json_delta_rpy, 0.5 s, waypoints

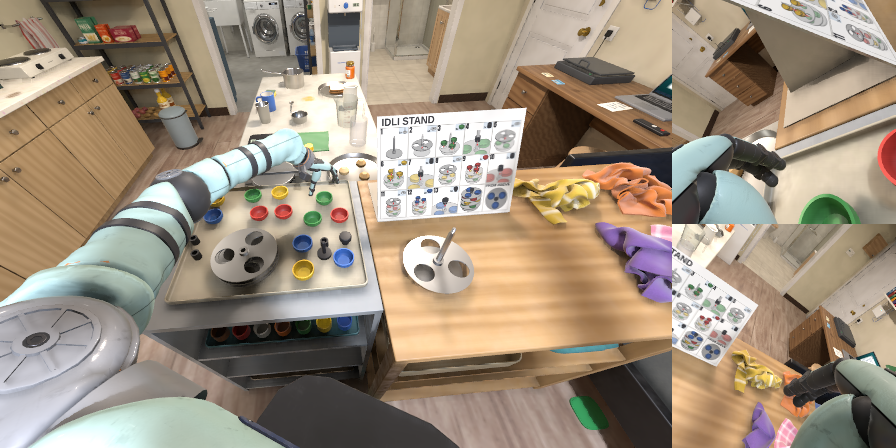R 393 -366 530, 0 0 -100, 100 0 0, 81, tips 13 -10 103, 18 89 104, 3 89 105. L 652 303 71, 0 0 -100, -87 50 0, 81, tips 13 10 103, 20 -89 104, 5 -83 105. Base. Head 22 45. Camera 101 30 577, 61 26 -75, 37 -93 -2

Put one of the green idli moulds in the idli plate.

{"right": {"position": {"x": 0.3, "y": -0.6, "z": -0.2}, "rotation": {"roll": 0.0, "pitch": 0.1, "yaw": 0.0}}, "left": {"position": {"x": -0.7, "y": 1.9, "z": -18.0}, "rotation": {"roll": -0.4, "pitch": 0.3, "yaw": 0.2}, "grip": 0.93, "thumb": {"thumb_x": 0.0, "thumb_y": -5.4, "thumb_z": 0.8}, "index": {"index_x": 0.1, "index_y": 7.9, "index_z": 1.0}, "middle": {"middle_x": 0.5, "middle_y": 0.1, "middle_z": -0.5}}, "base": {"forward": 0.1, "left": 0.0, "turn_left": 0.0}, "head": {"pan": -0.7, "tilt": -0.4}}
